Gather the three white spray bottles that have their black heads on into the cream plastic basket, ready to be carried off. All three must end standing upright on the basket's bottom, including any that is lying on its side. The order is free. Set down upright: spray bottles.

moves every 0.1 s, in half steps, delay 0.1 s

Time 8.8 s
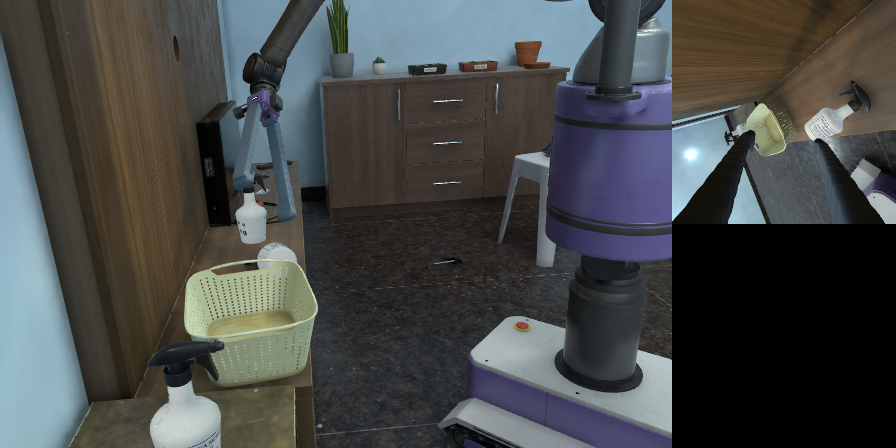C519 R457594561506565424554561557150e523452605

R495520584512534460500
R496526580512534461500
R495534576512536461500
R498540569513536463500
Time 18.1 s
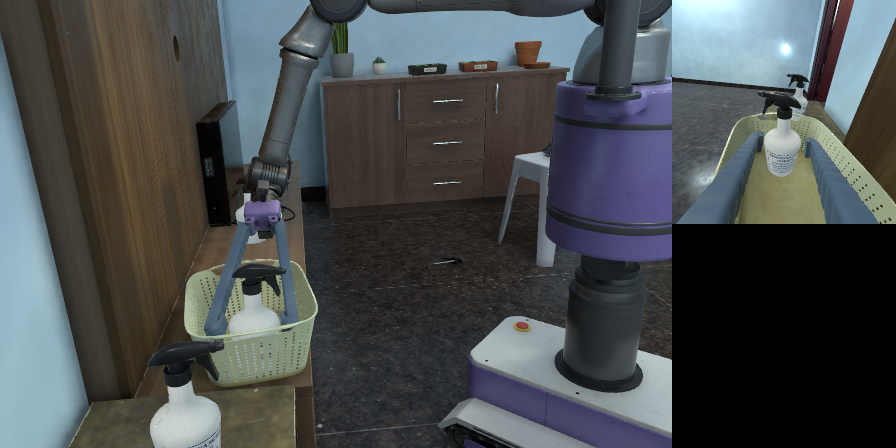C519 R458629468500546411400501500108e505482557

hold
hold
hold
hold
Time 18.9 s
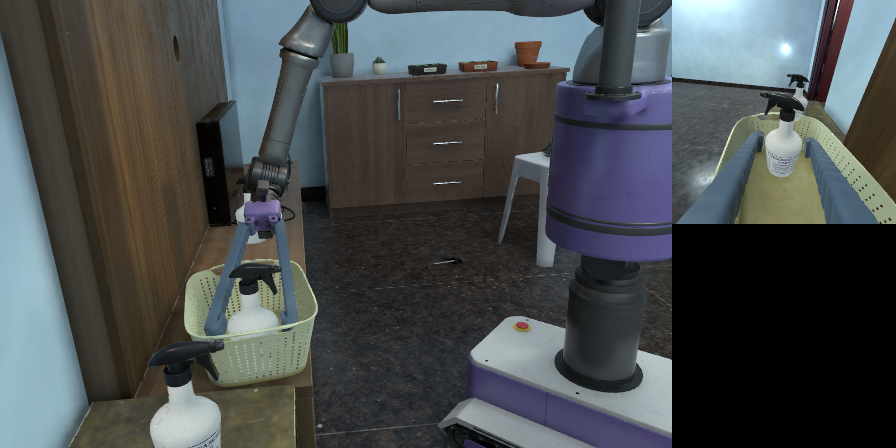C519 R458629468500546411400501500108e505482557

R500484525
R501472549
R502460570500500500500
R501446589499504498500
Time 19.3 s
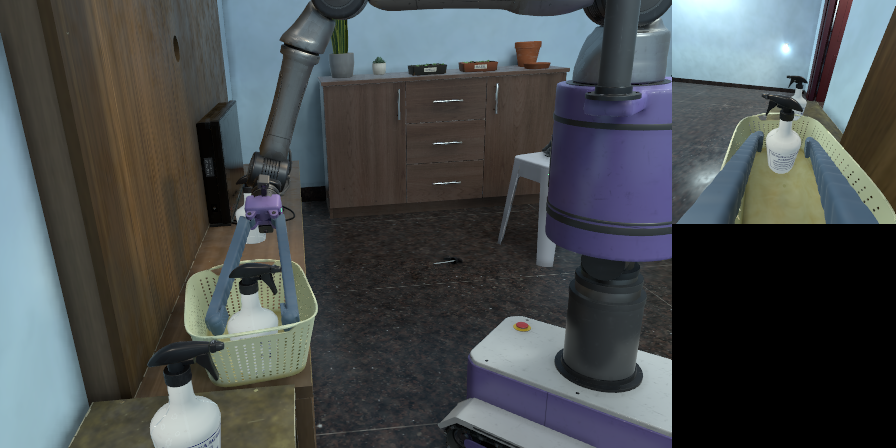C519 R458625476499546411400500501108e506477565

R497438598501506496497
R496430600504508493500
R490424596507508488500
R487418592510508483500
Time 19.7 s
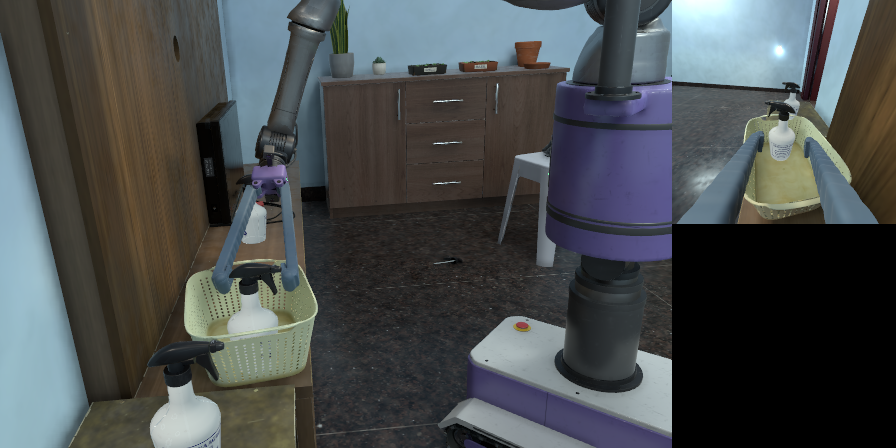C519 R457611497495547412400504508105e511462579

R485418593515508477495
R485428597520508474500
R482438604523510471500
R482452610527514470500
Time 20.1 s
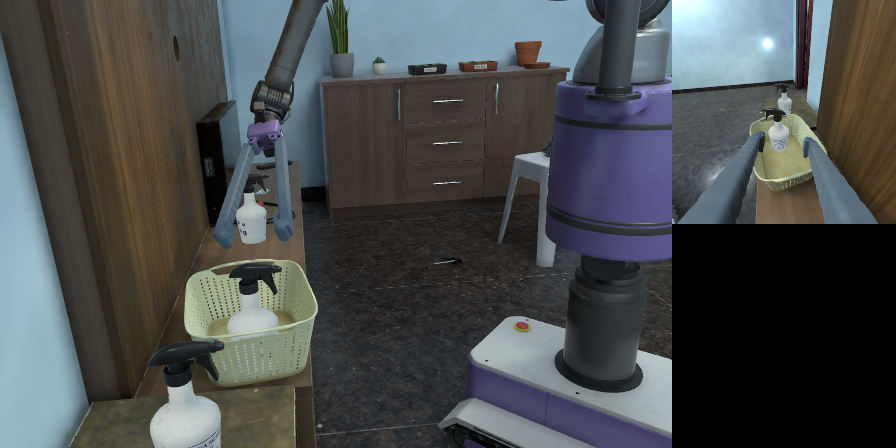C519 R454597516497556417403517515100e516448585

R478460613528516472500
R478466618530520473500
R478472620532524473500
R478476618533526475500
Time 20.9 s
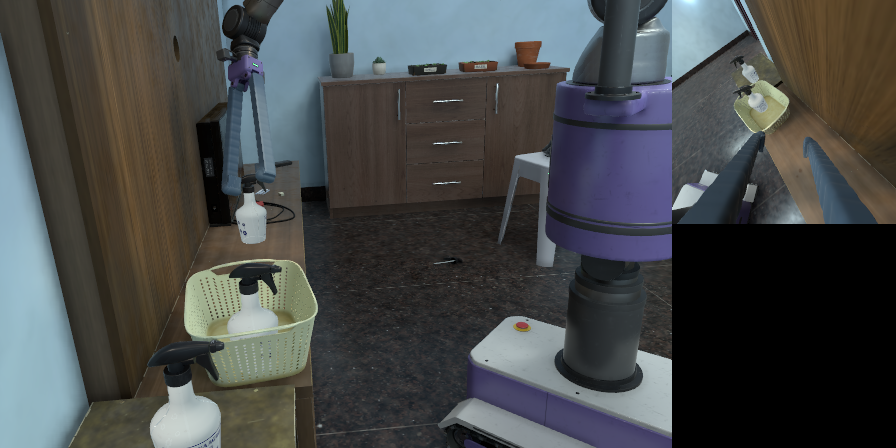C519 R445584570502587450429537561100e526429592

R477488622537536484500
R477490622538538486500
R476488620536540488500
R476488620535540491500
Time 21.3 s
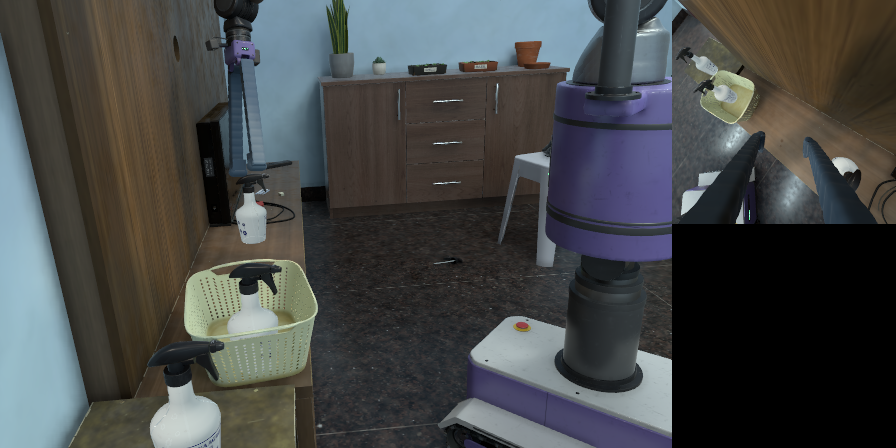C519 R440581597502596472454526585100e527428592

R477490622533540493500
R477494622531536498500
R476498620527532501500
R479506607519524503500
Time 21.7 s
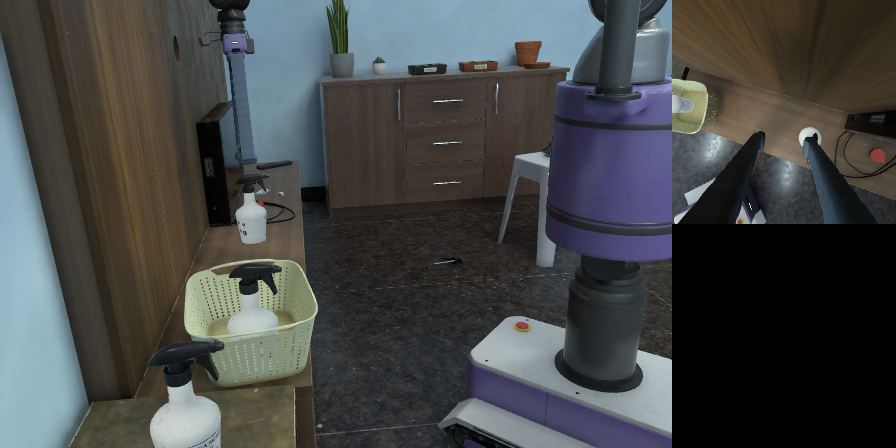C519 R436580620502599490478510597100e526431594

R481516586514516505500
R487522553509510504500
R495520522
R500512506
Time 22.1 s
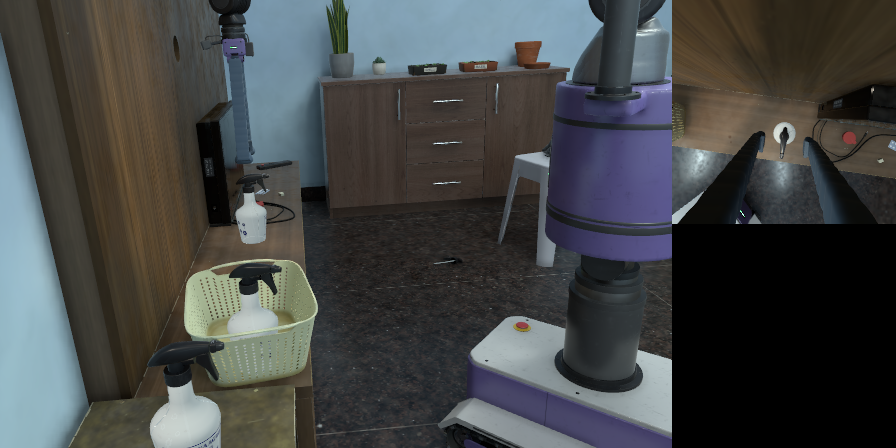C519 R433584640500600499492501600100e525439600

hold
hold
R499496498500500500500
hold
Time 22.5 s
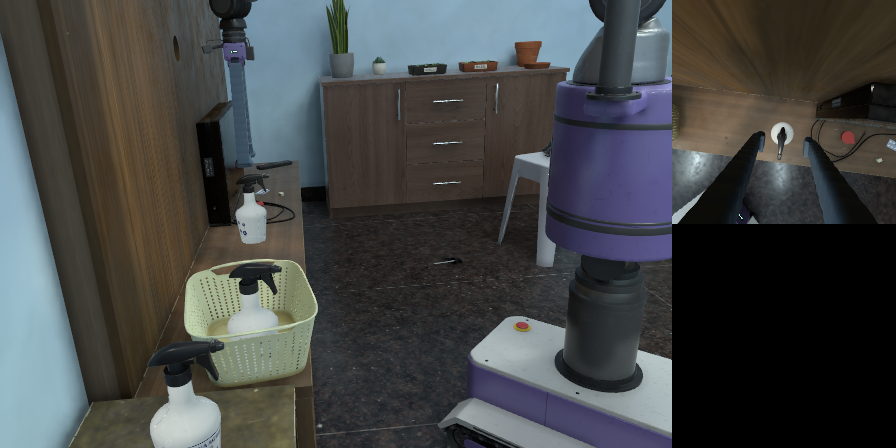C519 R433585640499600500492500600100e525438599

hold
R501508498
R501526496
R502556493500498500500
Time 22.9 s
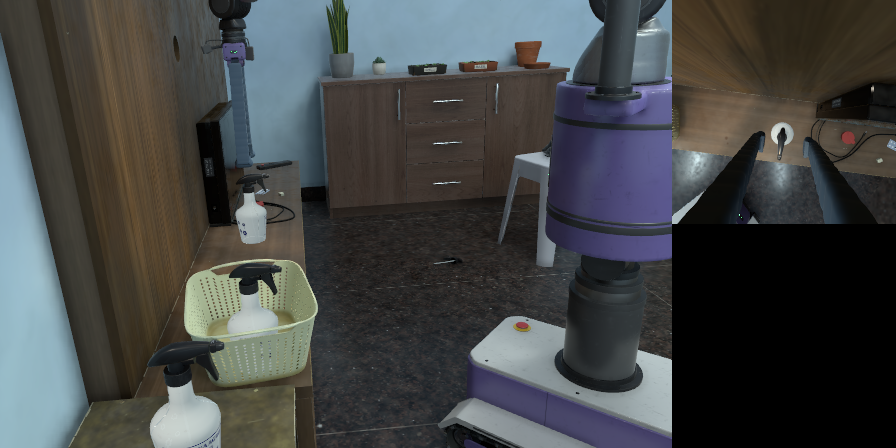C519 R433586640500600500492500600100e525440599

R504574491
R502574493502498499500
R501558498
R499540498
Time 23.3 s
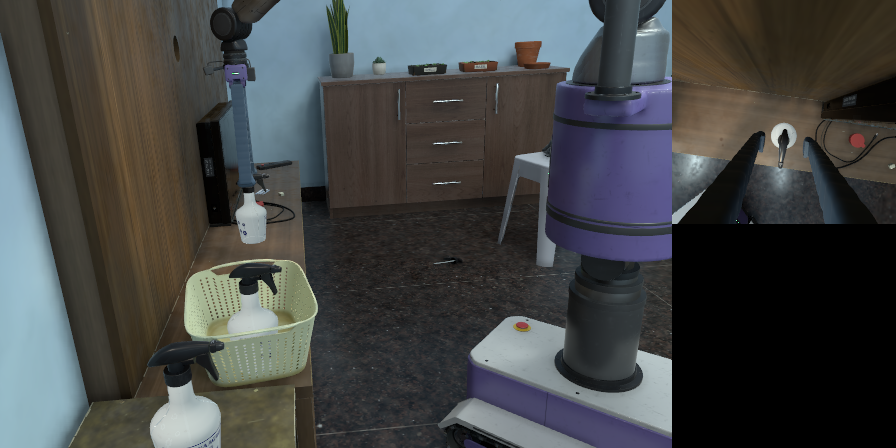C519 R433601639501600500490500600100e522448600

R502528499
R500512500501500502500
R500500500
hold
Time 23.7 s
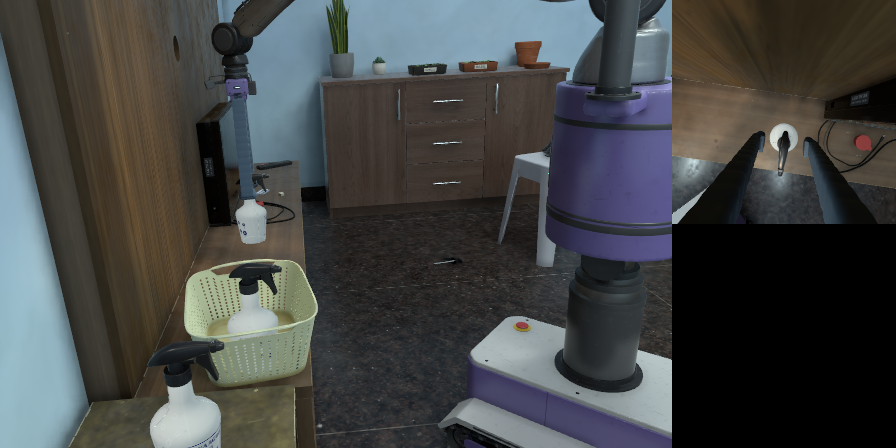C519 R433608639500600500490500600100e521452600

R501496498500500500460
R502496499500500500460
R500496500500500500460
R500494500500500500460
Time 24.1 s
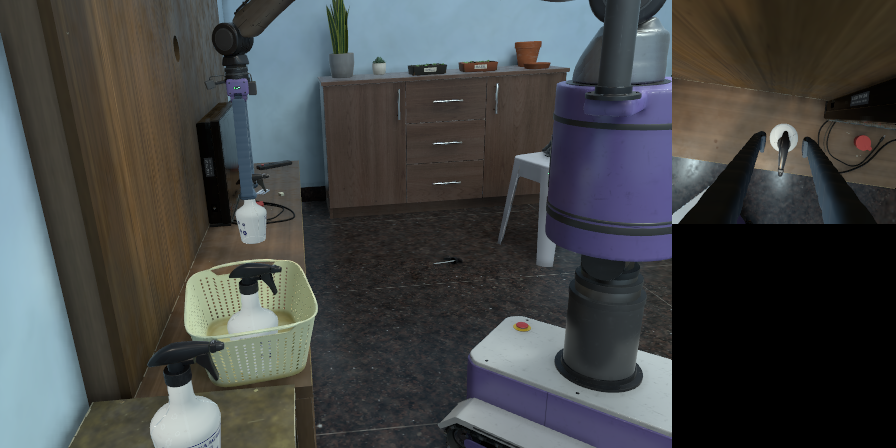C519 R433608639500600500490500600084e521452600

R502496499501500502460
R502496499501500502460
R502496499500500500467
hold
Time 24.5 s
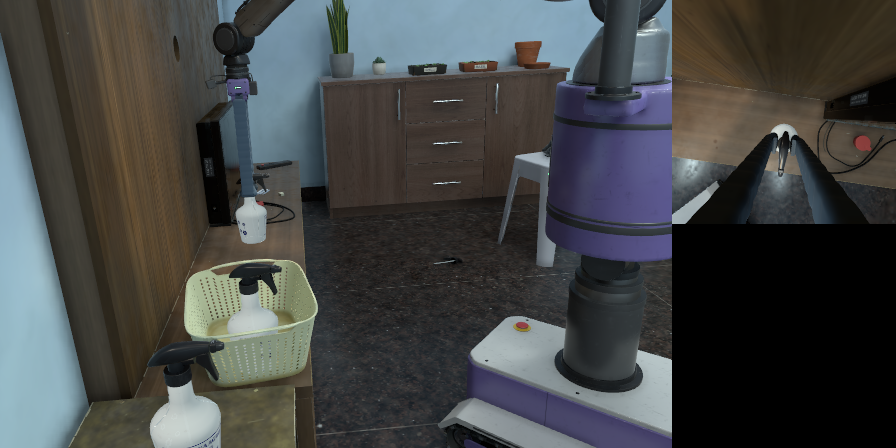C519 R433608639499600500490500600032e521451600

hold
hold
hold
R501484498
R501468496
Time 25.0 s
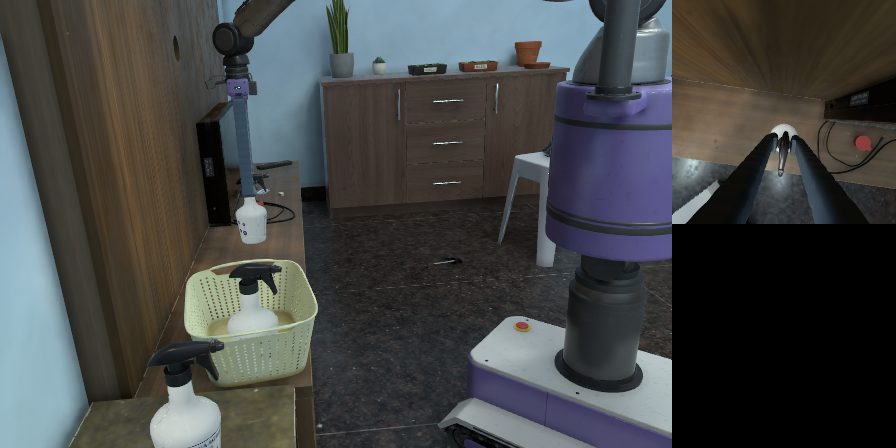C519 R433608639500600500490500600032e521451600

R500448492
R502434485
R503412472499498498500
R505398455499492498500
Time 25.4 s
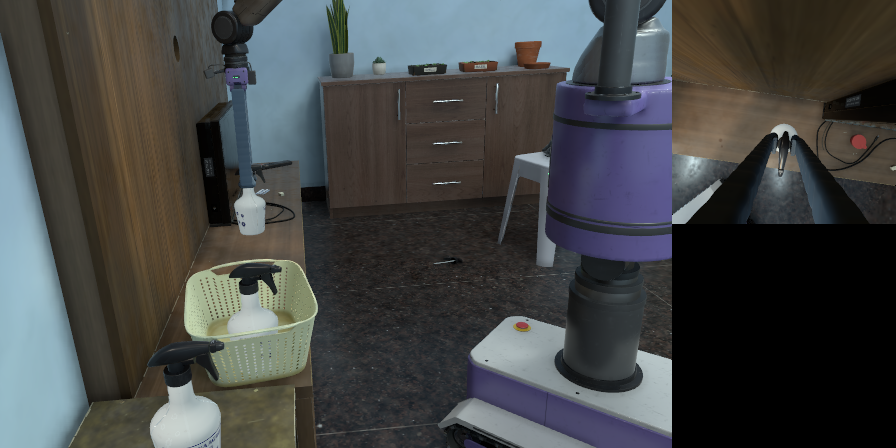C519 R433597636499600500490499600032e523440597

R505402432499484498500
R507412411499478498500
R507432395499472498500
R509450386498468499500
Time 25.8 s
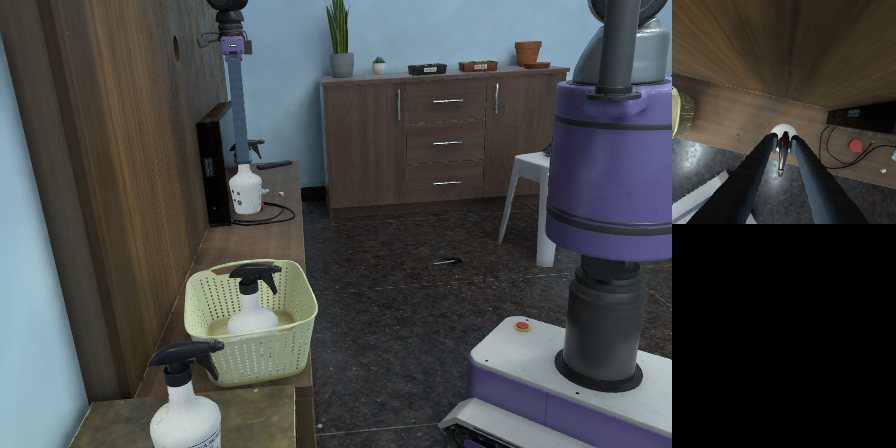C519 R434579623499600501479499598032e527426589

R508466382497466497500
R507474380497466497500
R508484376498464499500
R510492375498464501500
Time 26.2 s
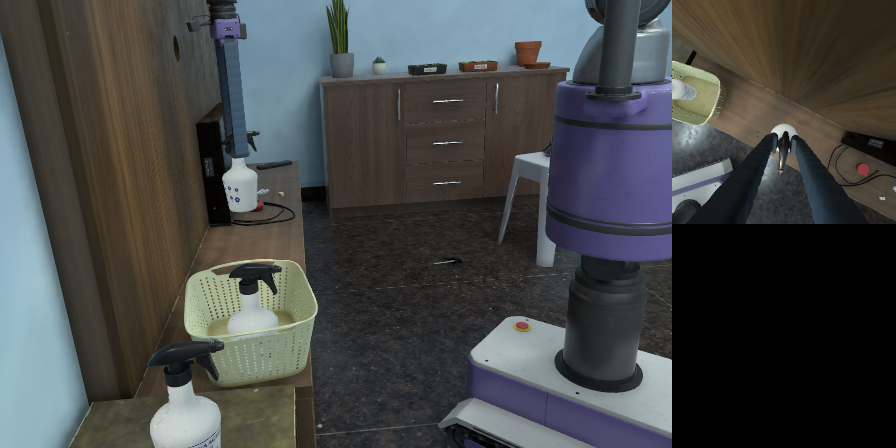C519 R435571594500600501452499588032e529413570

R508494376498466501500
R508498374498466499500
R508498376498466499500
R510500373498464499500
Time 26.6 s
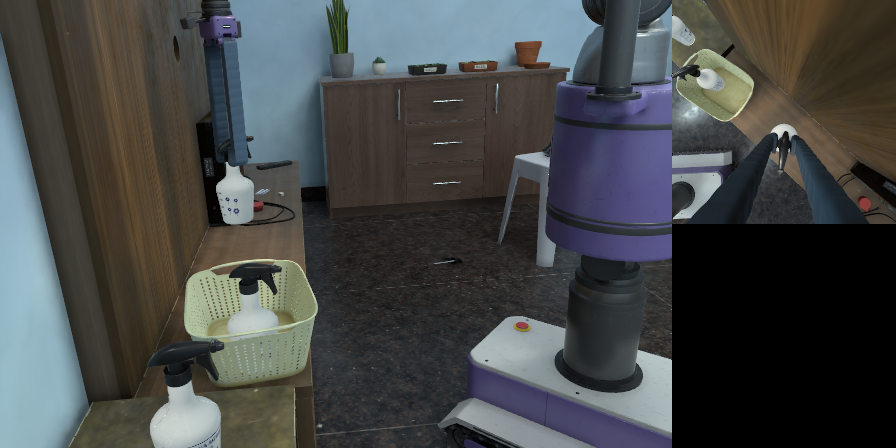C519 R436571570499600501433499574032e529409558

R510500375498464499500
R508498376496466499500
R508498376496466501500
R508498376498466501500
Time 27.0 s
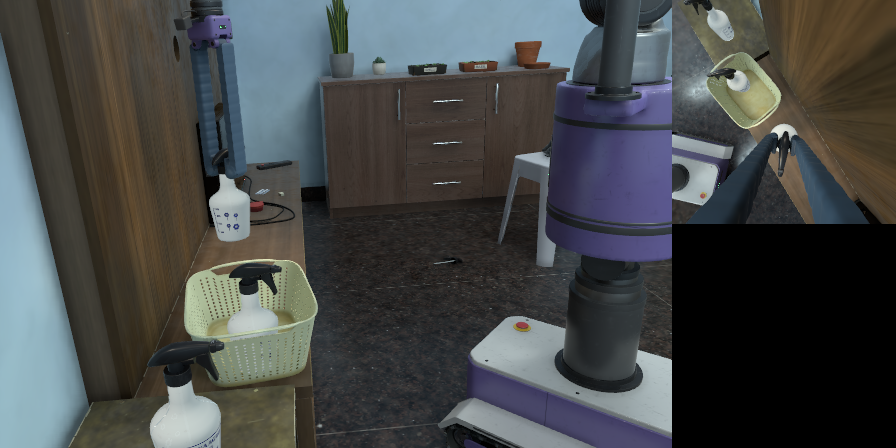C519 R438571543500600501416499554032e530408543

R509498371498470501500
R508498376498476499500
R508498390496484499500
R506500407496490501500
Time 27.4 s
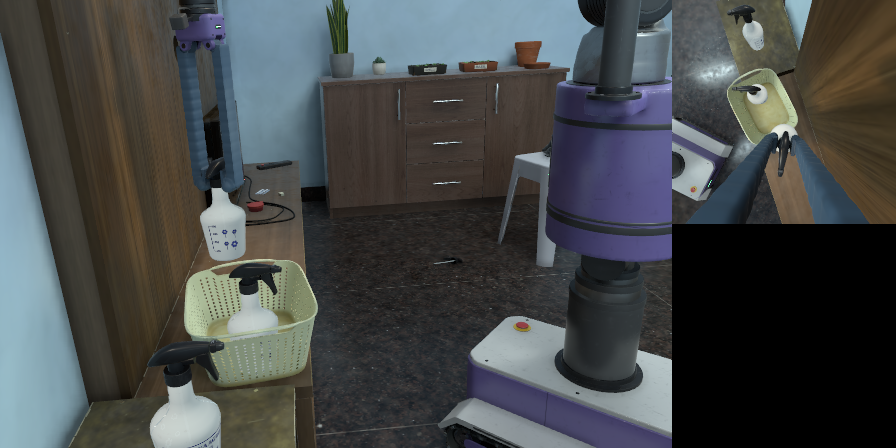C519 R440571516500600502406499534032e530408527

R505498434
R504498460498498501500
R502498483
R501498496
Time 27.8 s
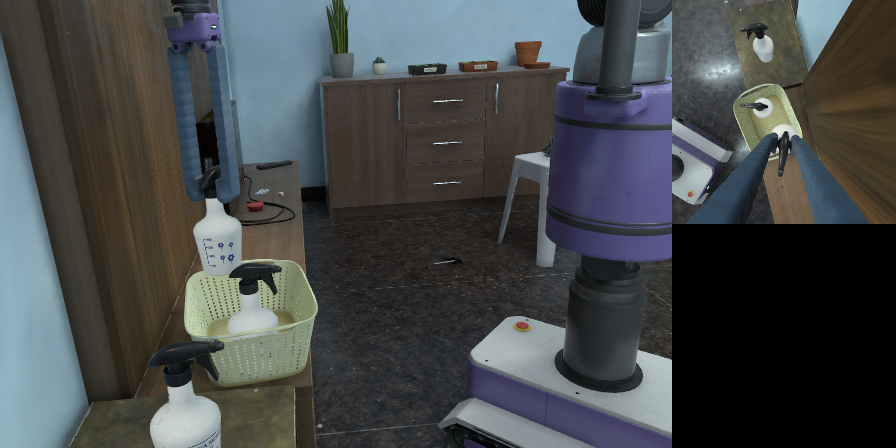C519 R440572500499600501404499529032e531410519

hold
hold
hold
R501508502
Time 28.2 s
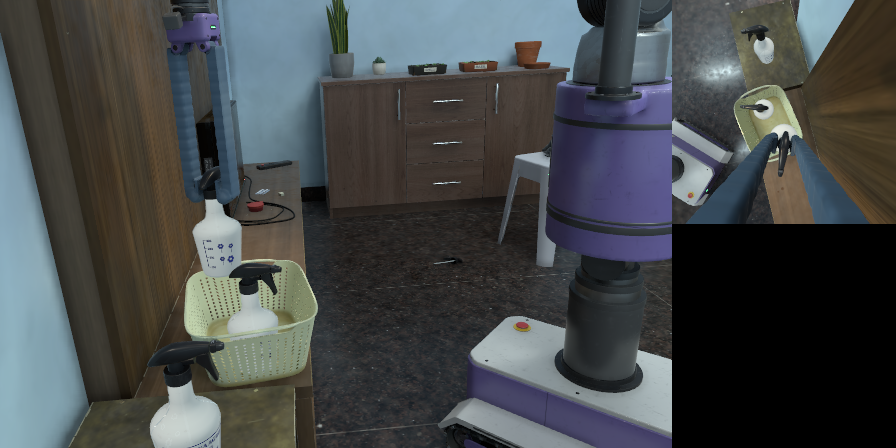C519 R440572500500600500404500529032e531410519

R499524504
R499552504
R499574504501500502500
R497594505
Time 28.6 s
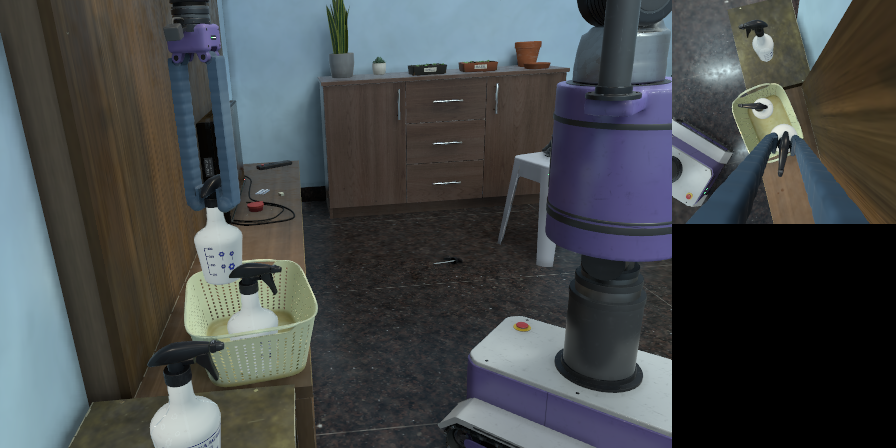C519 R440581501500600500404500529032e527416519

R499598504
R501584502
R502562499
R500540500
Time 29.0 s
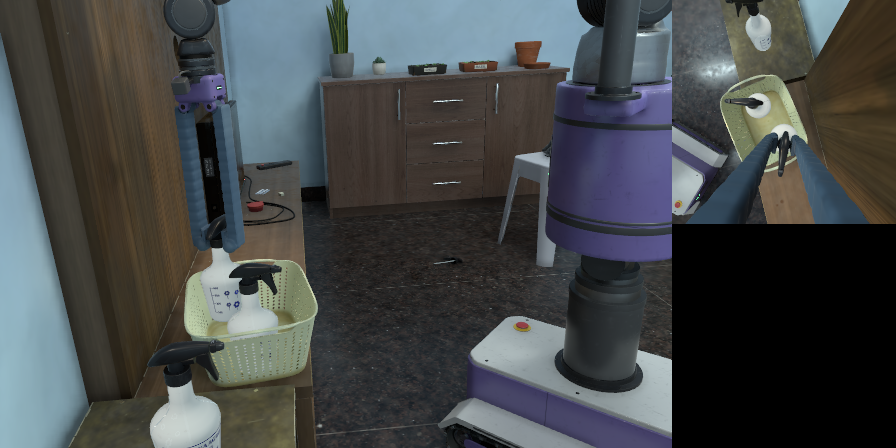C519 R440599501500600500404500529032e522425518

R499528498
R502518499
R500516500500500500530
R500508500
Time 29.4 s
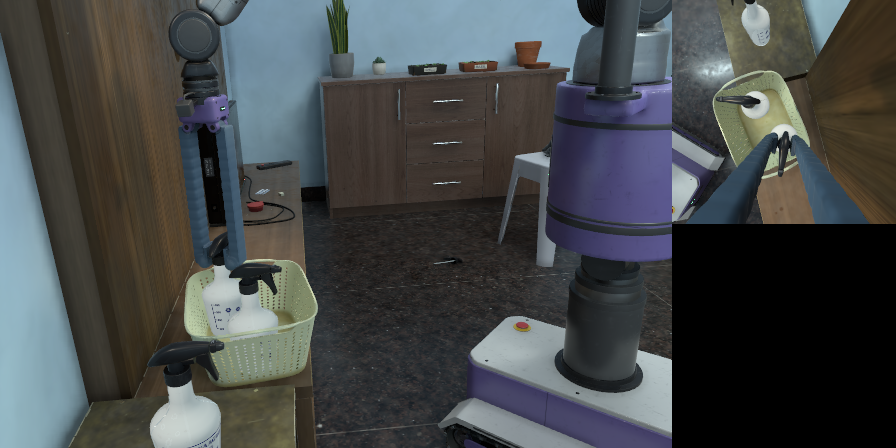C519 R440607501499600500404499529032e520429518

hold
hold
hold
hold
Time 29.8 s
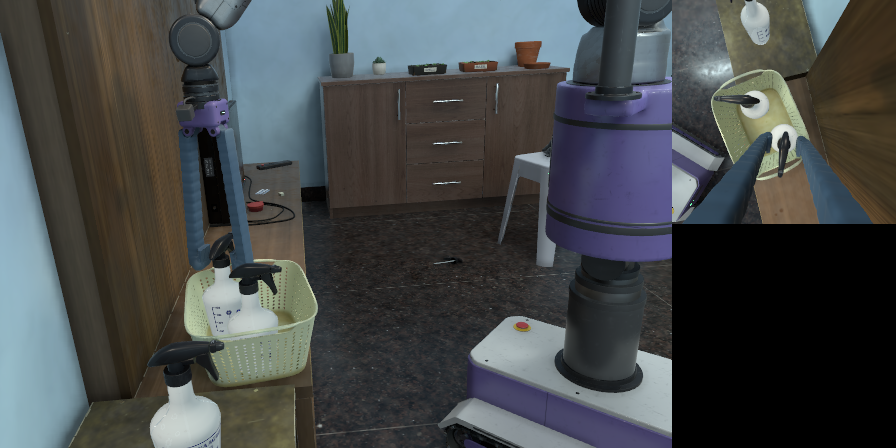C519 R440608501499600500404499529062e520430518

R500484500
R500466500
R502436499
R504412493
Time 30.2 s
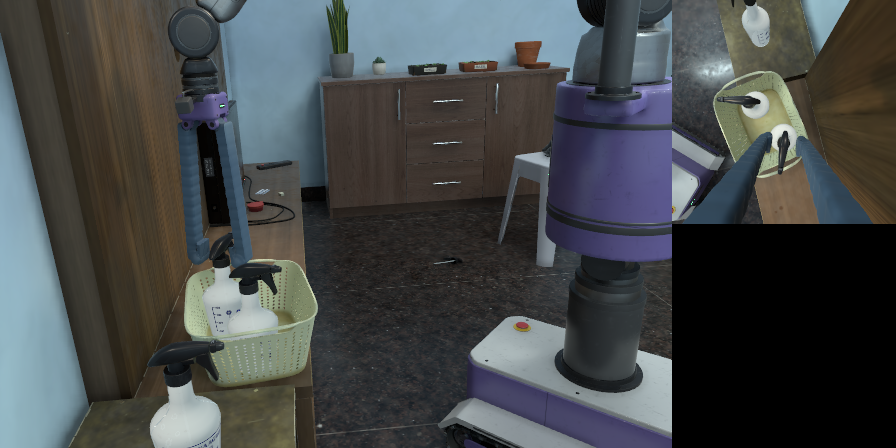C519 R440603501499600500404499529062e521428518

R505396474500502500500
R507396448500506500513
R511418416500516500500
R514446391501526502516
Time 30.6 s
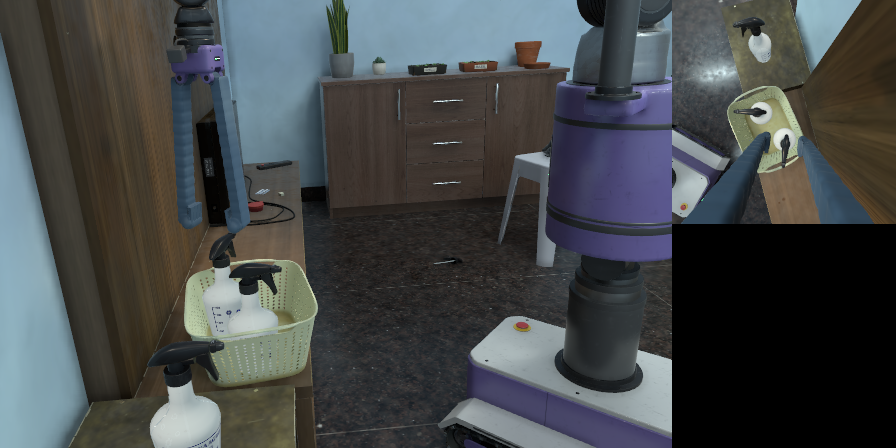C519 R441580491498600500406498535075e530414514

R513472377499538502500
R514484374497546503513
R514492372495548505500
R515494372493548506500
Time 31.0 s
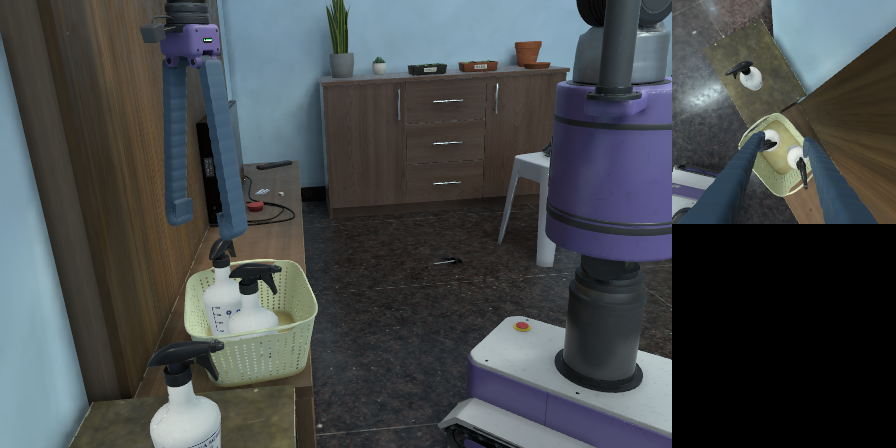C519 R443577467495600501419496559100e533414502

R515494372491548506500
R514496372491548506500
R514496372491548505500
R514496372491548505500
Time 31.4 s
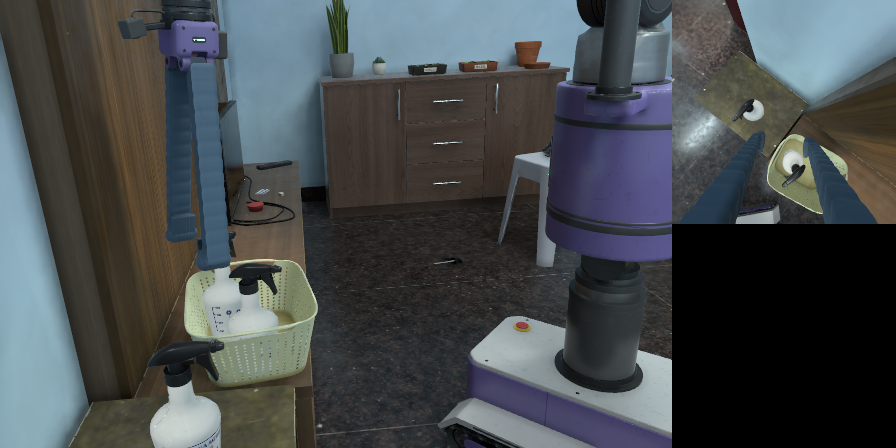C519 R446576439491600500446495584100e538417487

R514500372491546505500
R512506375491542505500
R509514388491532505500
R506522407493520504500
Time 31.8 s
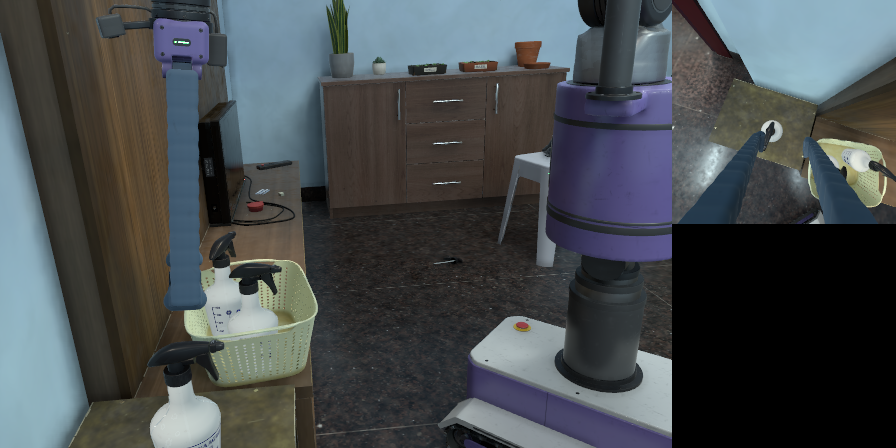C519 R449577411487599500477498597100e542426471

R502524444
R497524474496502501500
R498512492
R499502498
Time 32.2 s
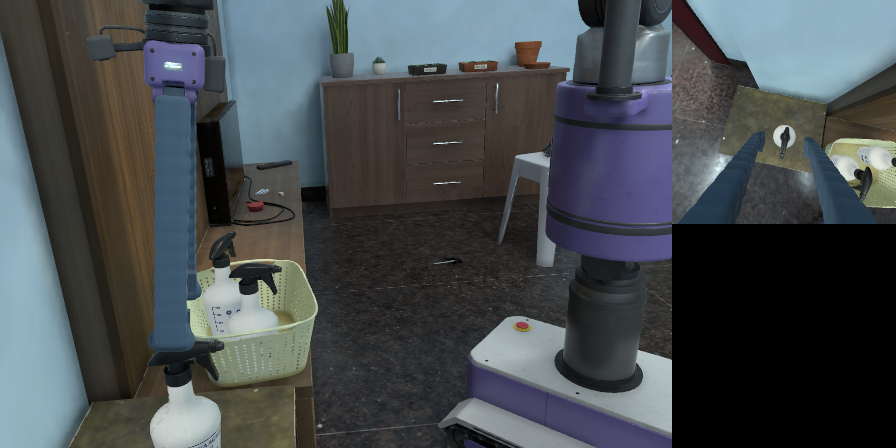C519 R449582401486599499484499599100e542436463

hold
hold
hold
hold
